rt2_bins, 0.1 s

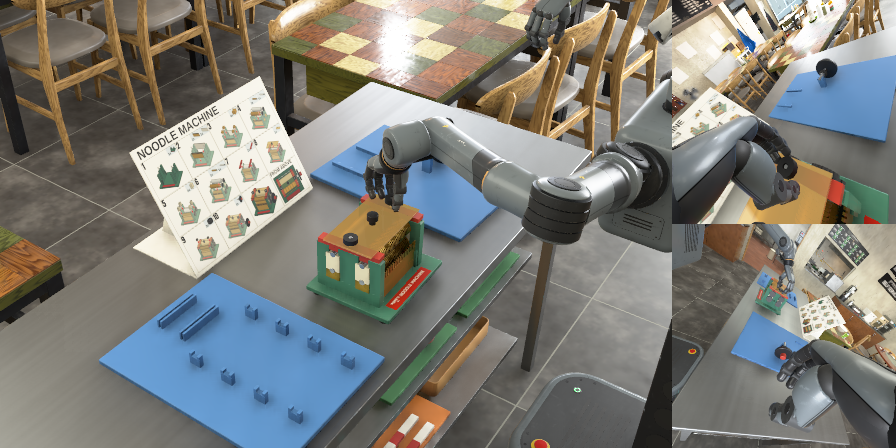R 468 -358 280, -1 -1 -100, 33 94 -1, 31, tips 17 23 123, 26 70 125, 6 70 125, -15 70 121. L 500 319 168, -2 -1 -100, -81 59 1, 35, tips 17 -21 123, 26 -73 125, 6 -73 125, -15 -74 121. Base. Camera -263 1582 1172, 47 -66 -59, -81 -58 0

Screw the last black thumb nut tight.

0 128 128 128 128 128 128 174 128 128 128 128 128 128 128 128 128 128 128 128 128 128 128 128 129 161 161 128 128 128 128 128 128 128 128 128 128 128 128 128 128 128
